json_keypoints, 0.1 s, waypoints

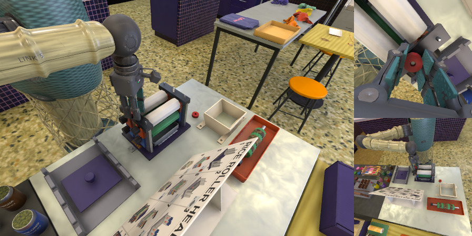R 610 -134 1034, 0 0 -100, 31 -95 0, 27. Base. Camera 914 -418 1432, -32 60 -73, 86 51 5
{"arm": {"points": [609.8, -133.8, 1154.1, 602.7, -112.0, 1034.0, 617.1, -156.5, 1034.1]}, "base": [0.0, 0.0, 0.000]}

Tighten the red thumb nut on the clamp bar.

{"arm": {"points": [610.2, -133.4, 1153.7, 613.4, -124.4, 1033.7, 606.7, -143.3, 1033.8]}, "base": [-0.1, 0.0, 0.001]}
